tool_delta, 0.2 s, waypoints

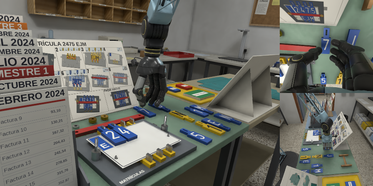R 56 277 830, 1 100 0, 73 0 69, 25, tips 0 -25 176, 30 23 178, 0 23 178, -30 23 178. Base. Camera 335, 3 29 96, 100 -9 0

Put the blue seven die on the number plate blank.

R496501510500500500501t500499500i500500500m500500500r500500500 B500500500
